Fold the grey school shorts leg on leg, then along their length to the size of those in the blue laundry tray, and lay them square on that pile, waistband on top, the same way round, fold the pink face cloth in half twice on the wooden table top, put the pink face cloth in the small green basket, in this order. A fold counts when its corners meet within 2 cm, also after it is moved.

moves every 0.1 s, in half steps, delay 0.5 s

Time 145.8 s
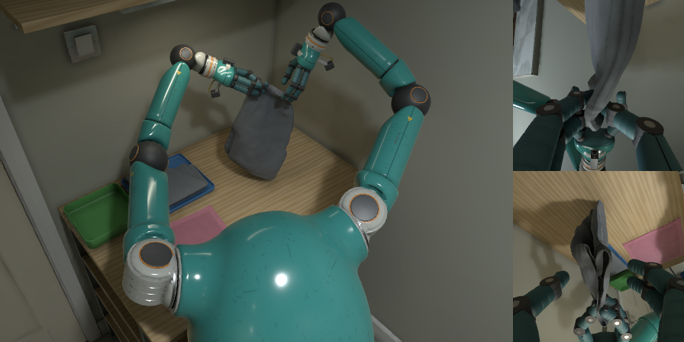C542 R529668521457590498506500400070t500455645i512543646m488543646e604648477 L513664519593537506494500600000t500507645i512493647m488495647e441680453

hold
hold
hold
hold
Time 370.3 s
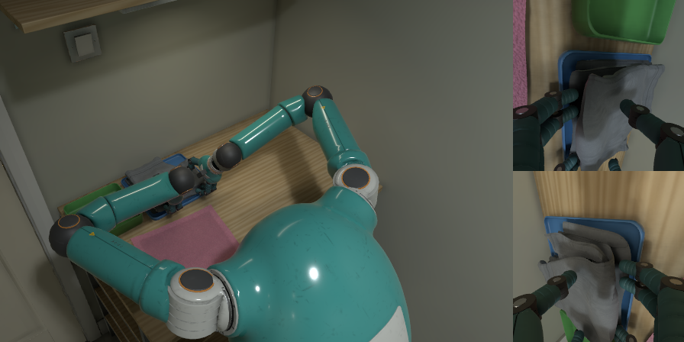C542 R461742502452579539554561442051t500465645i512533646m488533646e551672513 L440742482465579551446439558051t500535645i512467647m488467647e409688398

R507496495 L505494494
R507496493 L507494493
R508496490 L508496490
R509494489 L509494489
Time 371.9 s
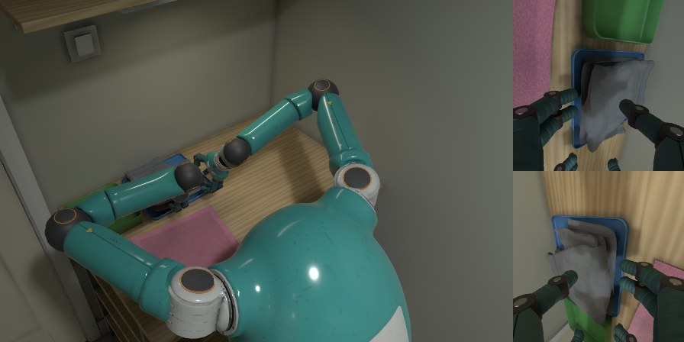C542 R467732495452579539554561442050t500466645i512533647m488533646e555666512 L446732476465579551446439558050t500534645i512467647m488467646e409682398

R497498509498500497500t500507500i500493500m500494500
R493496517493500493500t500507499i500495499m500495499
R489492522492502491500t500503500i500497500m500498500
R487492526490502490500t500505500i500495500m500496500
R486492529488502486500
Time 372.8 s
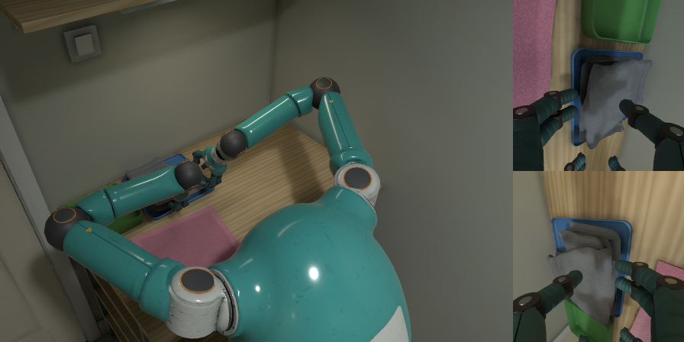C542 R465731499457583535557555439038t500472645i512528646m488528646e555664512 L446731476465579551446439558050t500534645i512467647m488467646e409682398

R484504540487502485500i500503501m500502501e472504495
R485510537484502484500t500491503e468504493
R485512535484502484500
R486514532488502486500
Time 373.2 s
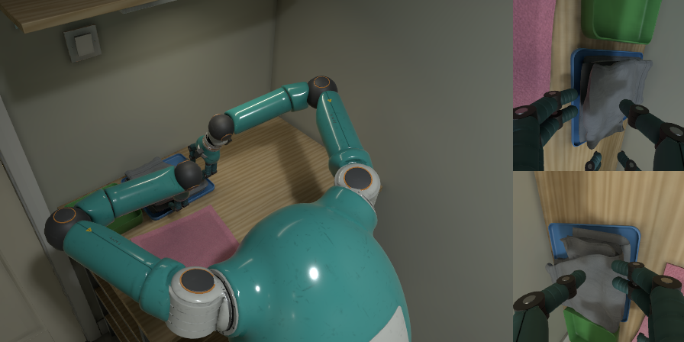C542 R463730505466590528561544434029t500477645i512523646m488524646e553664511 L446731476465579551446439558050t500534645i512467647m488467646e409682398

R488522528488502486500 L500502500
R489524522488502486500
R490524517489500488500
R492520513492500491500
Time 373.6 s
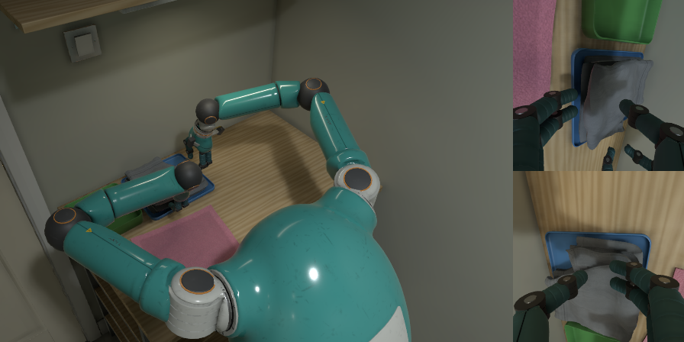C542 R459731514479596516564526428029t500477645i512522647m488522646e544665510 L446731476465579551446439558050t500534645i512467647m488467646e408682398

R495518511493502493500
hold
R498504501499500498500
R501500502
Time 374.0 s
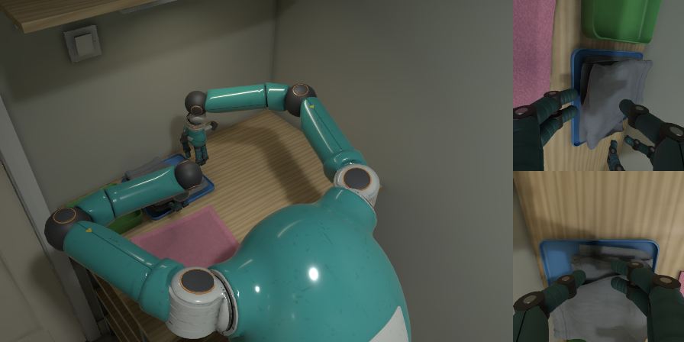C542 R456736520489599507566512426030t500476645i512523647m488523646e536671508 L446731476465579551446439558050t500534645i512467647m488467646e409682398

hold
R500500500
hold
R500504500
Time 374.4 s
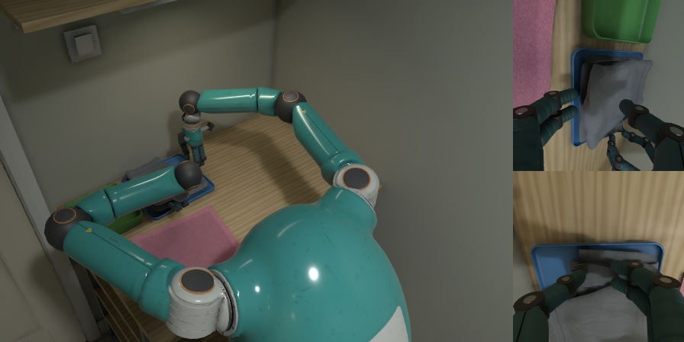C542 R456739521493600502566506425030t500476645i512523647m488523646e533673507 L446731476465579551446439558050t500534645i512467647m488467646e409682398

R500512500
R500518500
R500522500
R500522500
R500522500
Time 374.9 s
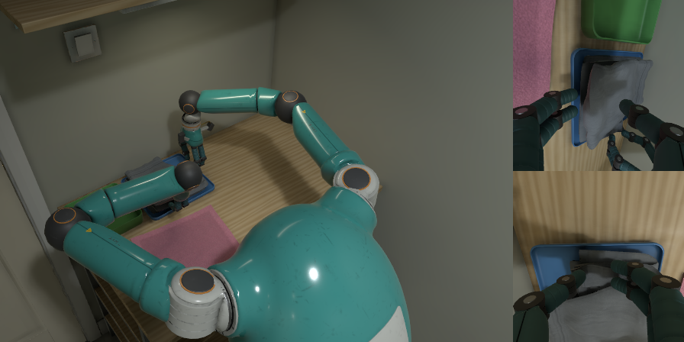C542 R456739521494600502566506425030t500476645i512523647m488523646e532673507 L446731476465579551446439558050t500534645i512467647m488467646e408682398

R500520500
R500518500
Rm500501501
R500506500
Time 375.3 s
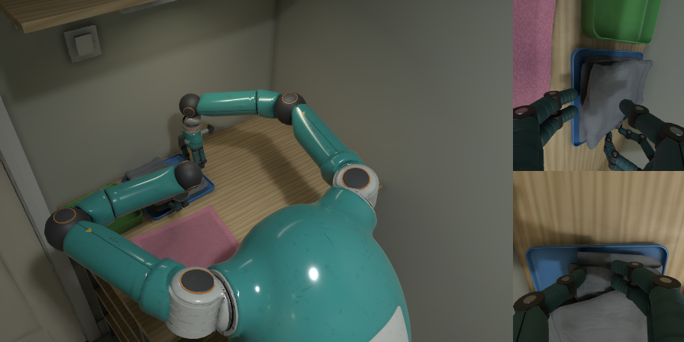C542 R456743521494600502566505425030t500476645i512523647m488523646e532676507 L446731476465579551446439558050t500534645i512467647m488467646e408682398

R500502500
R500504500m500502501
hold
Rm500502501
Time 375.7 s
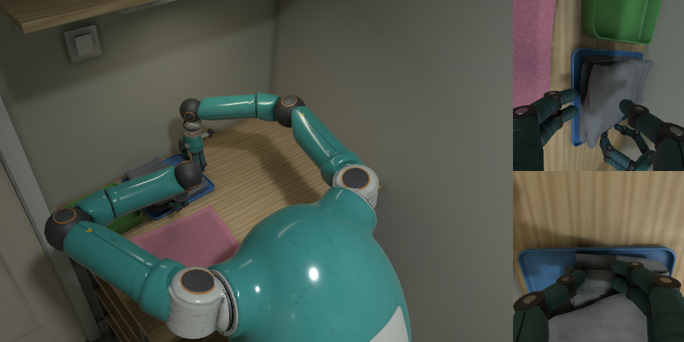C542 R456746521493600502566506425029t500476645i512523647m488522646e532677507 L446731476465579551446439558050t500534645i512467647m488467646e409682398

hold
hold
hold
R500504500m500502501
hold
hold
R500506500
hold
R502504499
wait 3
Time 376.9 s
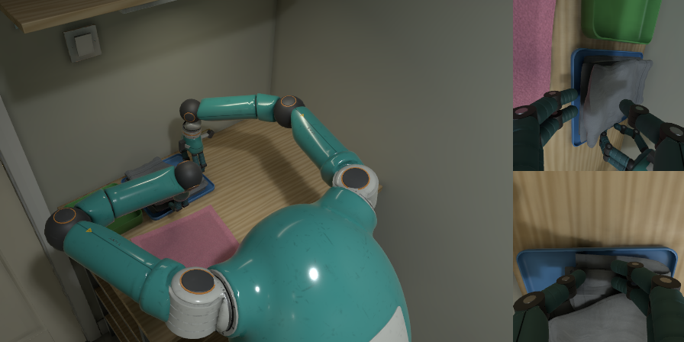C542 R455746521493600502566506425030t500476645i512523647m488523647e532677507 L446731476465579551446439558050t500534645i512467647m488467646e408682398

hold
hold
Rt500501500
hold
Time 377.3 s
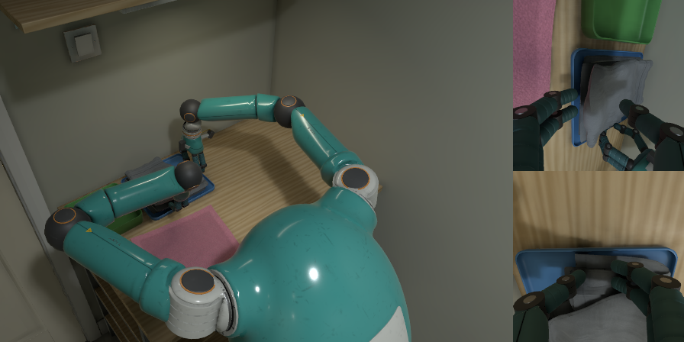C542 R456747521493600502566506425029t500477645i512523647m488523647e532677507 L446731476465579551446439558050t500534645i512467647m488467646e408682398

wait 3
R500500500
R500496500t500499500m500503500
R500494500
R500490500
R500484500
R500480500m500500501
R500478500m500499500
R500478500m500498500
R500480500
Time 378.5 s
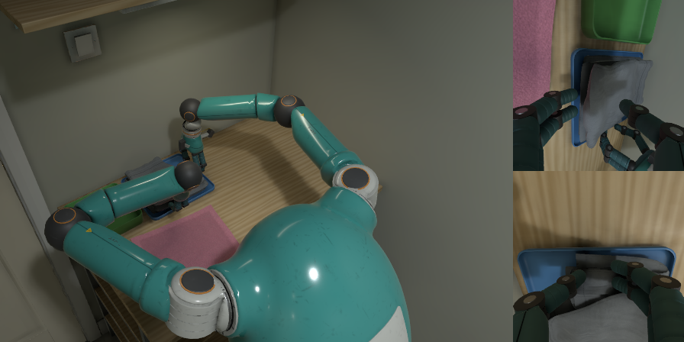C542 R456745521494600502566505425031t500476645i512523647m488524647e532677507 L446731476465579551446439558050t500534645i512467647m488467646e408682398

R500482500
R500488500
hold
hold
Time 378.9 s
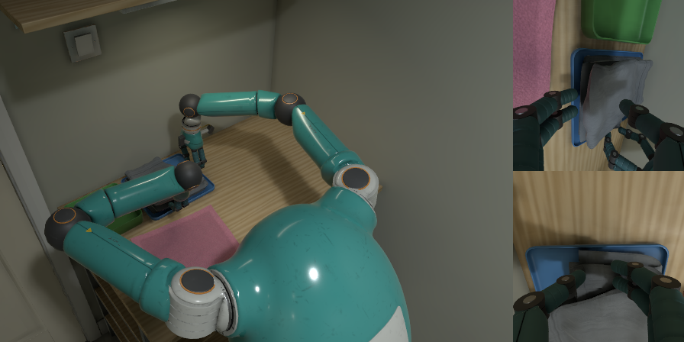C542 R456741521494600502566506425031t500476645i512523647m488524647e533675507 L446731476465579551446439558050t500534645i512467647m488467646e408682398

hold
R492498503503500501500t500505500i500495500m500494500
R483494504505500504500
R477490502506500505500t500505500i500495500m500494500
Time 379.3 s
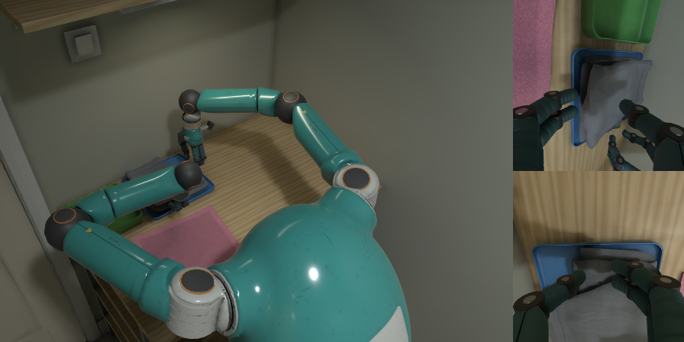C542 R456738521494600502566506425030t500476645i512523647m488524647e533674507 L446731476465579551446439558050t500534645i512467647m488467646e408682398

R473488504506500505500t500505500i500495500m500495500
R471488503506500505500t500506498i500496498m500495498
R469488504507500507500t500502500i500497500m500498500
R465488505508500509500t500506498i500495498m500495498
R463488506510500508500t500499501i500500501m500500501
R459492504510500508500t500504499i500497499m500497499
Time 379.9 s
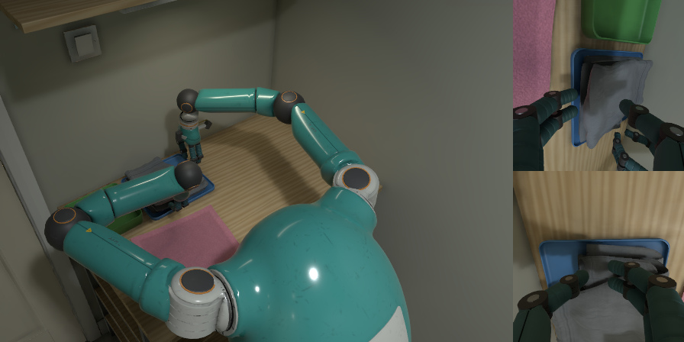C542 R452736522491599505566510425020t500481645i512518647m488518647e530673505 L446731476465579551446439558050t500534645i512467647m488467646e408682398

R459496504510500508500t500498501i500502501m500502501e473496482
R462498505508500509500t500498501
R462500505508500509500
R463506506507500507500
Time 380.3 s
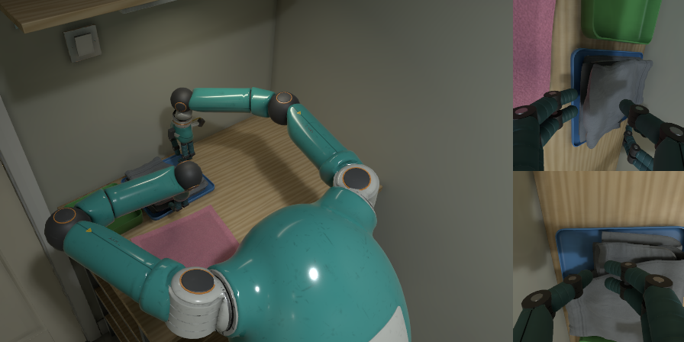C542 R445734523486599510565517426012t500485645i512514646m488514646e527673503 L446731476465579551446439558050t500534645i512467647m488467646e409682398

R467510506509500506500
R470512506509500506500
R475512505507500507500
R479512505506500505500
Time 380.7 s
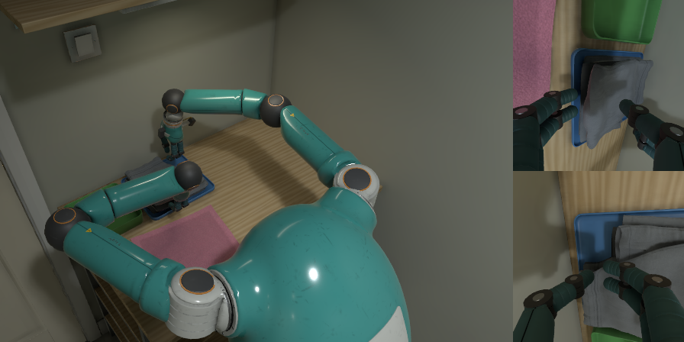C542 R435733524480596518563527427012t500485645i512514646m488514646e520673499 L446731476465579551446439558050t500534645i512467647m488467646e408682398

R485510506505500504500
R490508502502500503500
hold
hold
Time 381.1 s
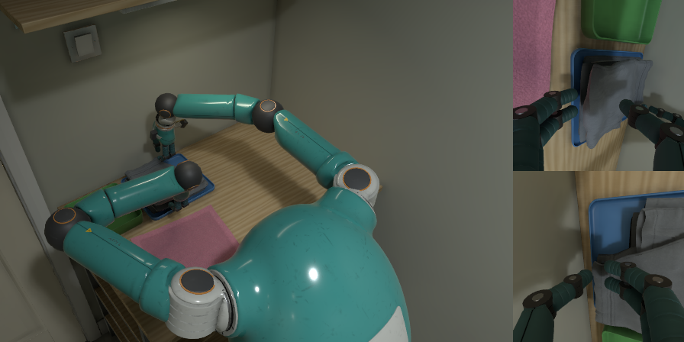C542 R428735526476594523562534429013t500484646i512515646m488515647e515676495 L446731476465579551446439558050t500534645i512467647m488467646e408682398

hold
R498504501
R494510502
R494516502
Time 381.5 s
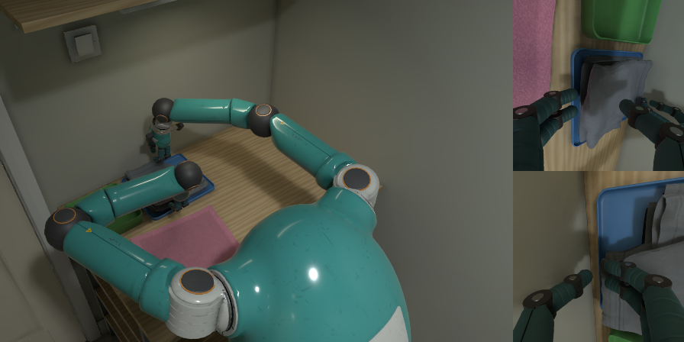C542 R425737526473593526561537430013t500484646i512515646m488515647e514677494 L446731476465579551446439558050t500534645i512467647m488467646e408682398

R494520502
R496520501
R498520501
R498520501
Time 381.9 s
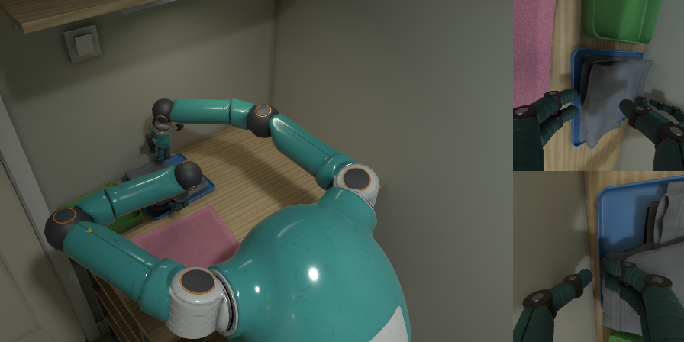C542 R425737527473593526561538430013t500484646i512515646m488515647e514677494 L446731476465579551446439558050t500534645i512467647m488467646e408682398

R498518501
R500512500
R502504499
hold
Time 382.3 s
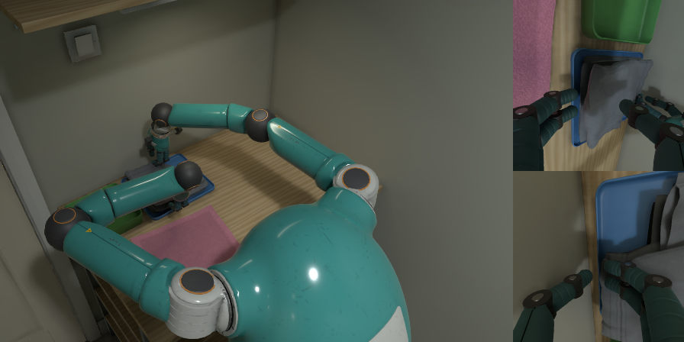C542 R424742527473593526561537430013t500484646i512515646m488515647e512681493 L446731476465579551446439558050t500534645i512467647m488467646e408682398

Rm500502501
Ri500501501
R498502501
hold
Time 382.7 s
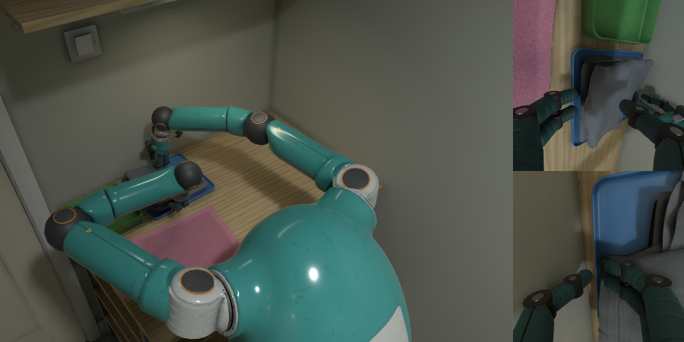C542 R424744527473593526561537430013t500484646i512515646m488514646e512682493 L446731476465579551446439558050t500534645i512467647m488467646e408682398

hold
R500502500m500502500
hold
hold
R498502501
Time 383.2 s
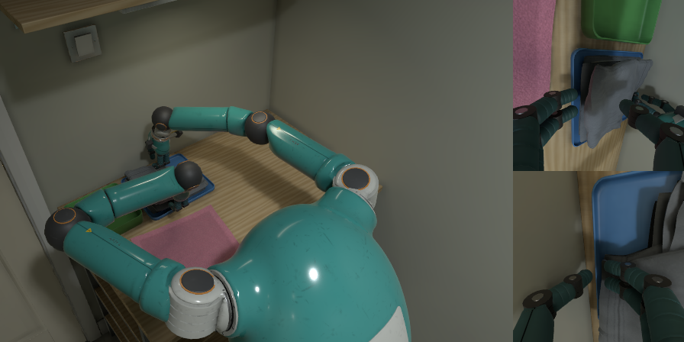C542 R424744527473593526561537430014t500484646i512515647m488515647e511682493 L446731476465579551446439558050t500534645i512467647m488467646e408682398

hold
hold
R500502500
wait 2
R500498500
R500492500m500501501
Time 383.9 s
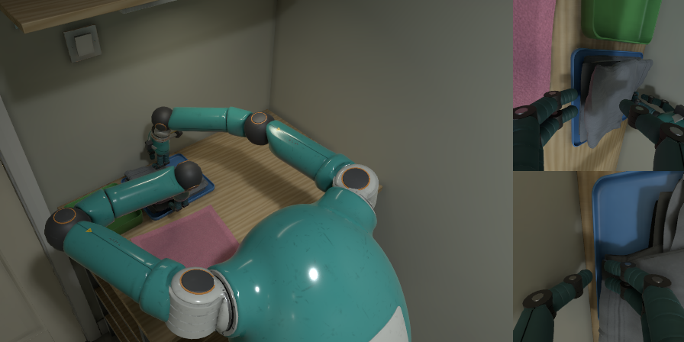C542 R424745527473593526561537430014t500484646i512515647m488515646e511682492 L446731476465579551446439558050t500534645i512467647m488467646e408682398

R500486500i500500499
R501482497
R503476493
R503472491m500499500
R505470487i500500501
R507472483
R509474482
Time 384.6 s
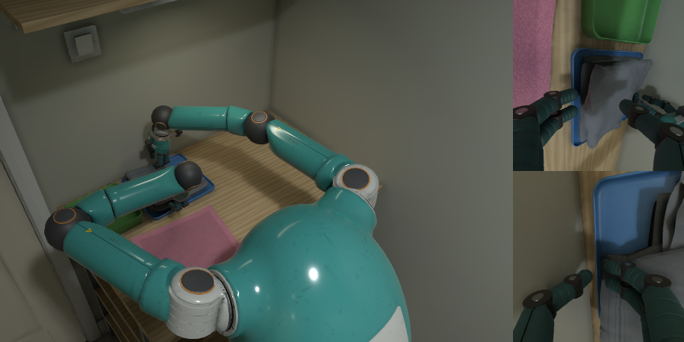C542 R424743527473593526561537430014t500484646i512515647m488516647e512681493 L446731476465579551446439558050t500534645i512467647m488467646e408682398

R507480483
R502488489
R501496497
hold
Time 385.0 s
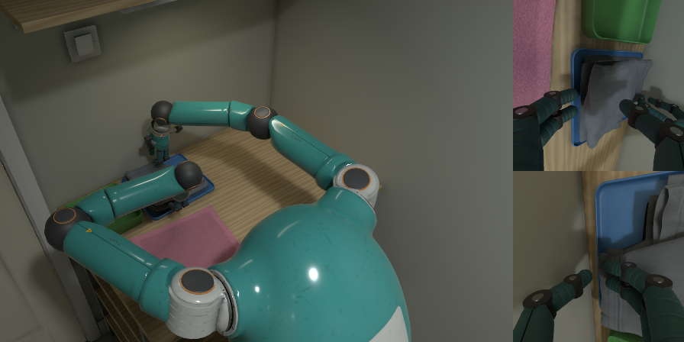C542 R424737525473593526561538430014t500484646i512515646m488515647e513678494 L446731476465579551446439558050t500534645i512467647m488467646e408682398

hold
R512492499499502498500t500496500i500503500m500503500e507488500 Le501492497
R524484500498502497500t500492500i500508500m500508500e516480509
R533476499495502496500
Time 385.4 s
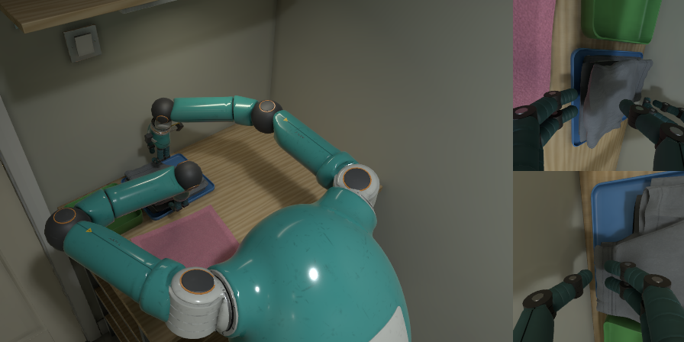C542 R426733521473593526561538430014t500484646i512515647m488515647e516674496 L446731476465579551446439558050t500534645i512467647m488467646e408682398

R539484497493504493500 L502506499500500500500
R542472498494504495500
R548472496494504495500
R553478495493504493500
